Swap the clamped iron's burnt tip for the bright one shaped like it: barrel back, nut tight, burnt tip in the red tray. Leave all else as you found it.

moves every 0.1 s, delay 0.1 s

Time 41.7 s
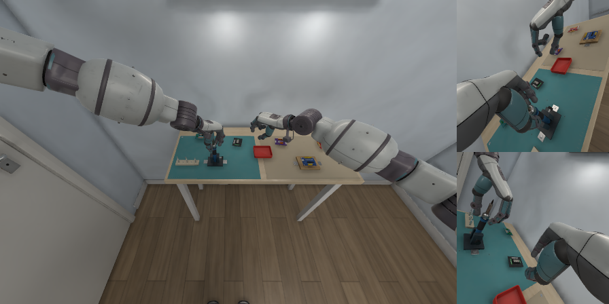C549 R536630399474593526434463565016t521532653i523583654m509554593e643588284 L481632382499600500440500420033t522469654i534415654m509415655e385509318 E500549

L500499501499509499500
L500500500499509499500
L500500500500509500500
L499500499500509500500e512488502
L500500500499509500500e506494501
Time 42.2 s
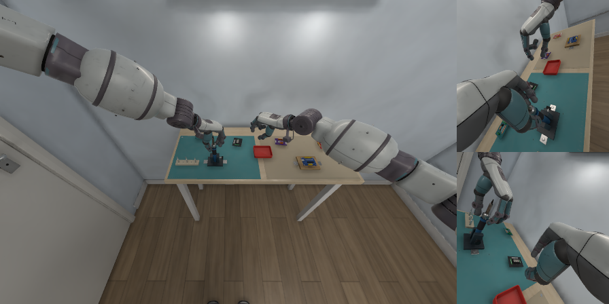C549 R536630399474593526434463565016t521532653i523583654m509554593e642588284 L481632382500600500427500432033t522469654i534415654m509415655e392501319 E500549

L499501500499509500500e504497501
L500500500500509500500e502500501
L500499501501509500500
L501500500500510500500e478525497
L501501499499514499500
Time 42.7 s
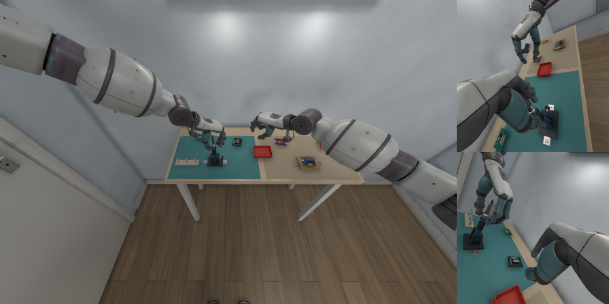C549 R536630399474593526434463565016t521532653i523583654m509554593e642588284 L481632383499600500416499445033t522469654i534415654m509415655e388506319 E500549

L500499500500518499500
L496500501500520499500e471553492
L498499501500521499500
L501500500500521499500
L501500500500525500500
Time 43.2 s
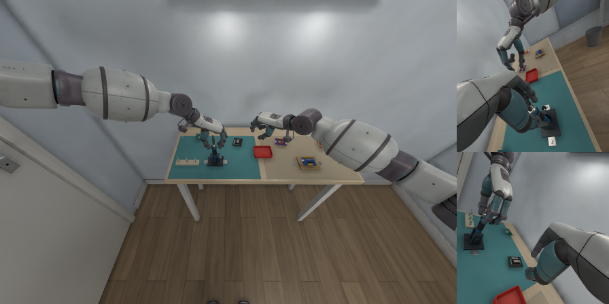C549 R536630399474593526434463565016t521532653i523583654m509554593e643588284 L481632382500600500402500479033t522469654i534415654m509415655e375532315 E500549

L500500501500534500500e511532509
L499501501500540499500
L500502501500546500500
L500502501500552501500e543519526
L501500501500555501500e551510528
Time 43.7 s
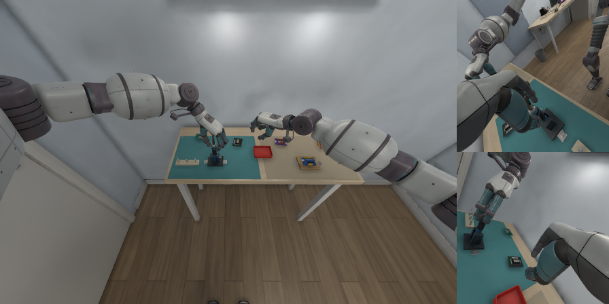C549 R536630399474593526434463565016t521532653i523583654m509554593e643588284 L481632382501600501416500555033t522469654i534415654m509415655e387547323 E500549

L502500501499555501500e556503527
L501500501499555501500e557496524
L500501501500556502500e555489521
L500501501501556502500e548486516
L501500501501555502500
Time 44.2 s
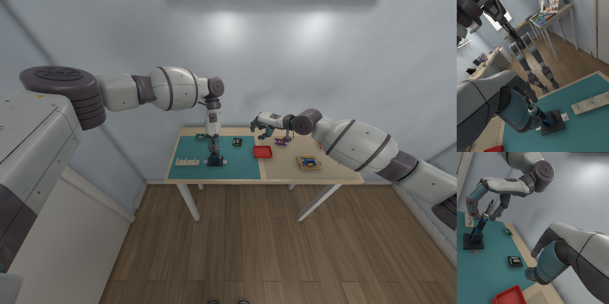C549 R536630399474593526434463565016t521532653i523583654m509554593e642588284 L481632382502600499505500600033t522469654i534415654m509415655e413546334 E500549

L500499501501555502500e530484508
L500500501501553502500
L500499501501535502500
hold
L499501501502502501500
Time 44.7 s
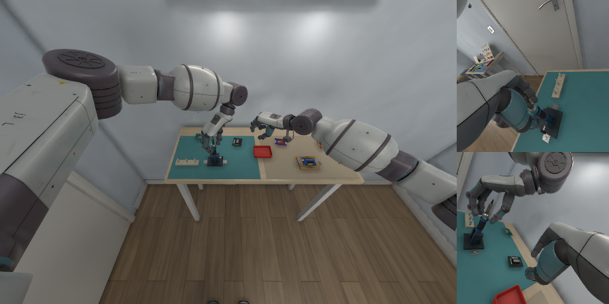C549 R536630399474593527434463565016t521532653i523583654m509554593e642588284 L481632382500600499570501572033t522469654i534415654m509415655e421541337 E500549

L499501501
hold
hold
hold
Lt500496499i500503500m500504499
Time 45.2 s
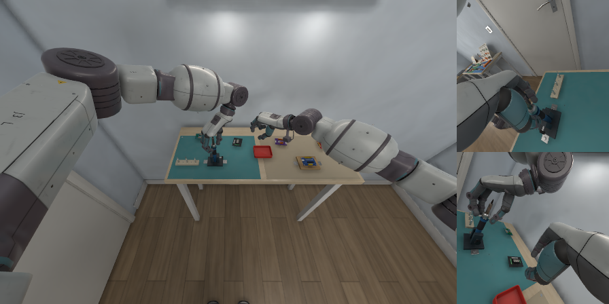C549 R536630399474593526434463565016t521532653i523583654m509554593e643588284 L481632382500600500570500572033t522469654i534415654m509415655e421540337 E500549

Lt500494499i500505500m500506499
Li500505500
Li500505500m500504500
Lt499498500i500505500m500504500
Lt499498500i500505500m500504500
